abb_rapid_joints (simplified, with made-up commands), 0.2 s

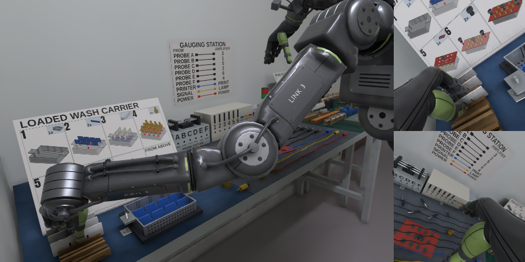R joints 111 11 -86 106 -105 95 -86, 424 52 363, 0 0 -100, 100 0 0, 96, tips 15 -12 123, 21 106 124, 4 106 125, -13 107 122, -28 104 102. L joints -12 48 66 46 71 -66 -68, 217 774 32, 15 4 -99, -95 -26 -16, 3, tips 15 -34 124, 24 -53 126, 6 -52 126, -10 -41 66, -21 -39 60. Torso joints 471. Base. Camera -326 694 394, 89 -36 -29, -40 -92 -6
T_ROB_R: MoveAbsJ [110.8,10.9,-85.8,106.5,-104.9,95.4,-85.7], v10, fine, tool0;
T_ROB_R: g_MoveTo 96.0;
T_ROB_R: Set_thumb [15.0,-12.0,123.1];
T_ROB_R: Set_index [21.1,105.6,124.2];
T_ROB_R: Set_middle [4.0,106.3,125.3];
T_ROB_R: Set_ring [-12.5,106.7,121.6];
T_ROB_R: Set_little [-28.1,104.4,102.2];
T_ROB_L: MoveAbsJ [-12.2,48.4,66.3,46.4,71.0,-66.3,-67.7], v10, fine, tool0;
T_ROB_L: g_MoveTo 3.0;
T_ROB_L: Set_thumb [14.9,-34.3,124.2];
T_ROB_L: Set_index [24.3,-53.0,125.5];
T_ROB_L: Set_middle [6.3,-51.6,125.6];
T_ROB_L: Set_ring [-9.8,-40.5,66.0];
T_ROB_L: Set_little [-21.3,-38.7,59.7];
Set_torso [471.0];
Set_base [0.0,0.0,0.0];

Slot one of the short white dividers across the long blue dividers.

T_ROB_R: MoveAbsJ [110.8,10.9,-85.8,106.6,-104.9,95.4,-85.6], v10, fine, tool0;
T_ROB_L: MoveAbsJ [-13.0,48.3,66.7,48.0,70.9,-66.9,-66.4], v40, fine, tool0;
T_ROB_L: g_MoveTo 0.0;
T_ROB_L: Set_thumb [15.9,-42.3,122.2];
T_ROB_L: Set_index [23.3,-52.0,124.5];
T_ROB_L: Set_middle [6.3,-50.6,123.6];
T_ROB_L: Set_ring [-9.8,-40.6,64.9];
T_ROB_L: Set_little [-21.3,-39.7,58.7];
Set_base [-0.1,0.0,0.0];
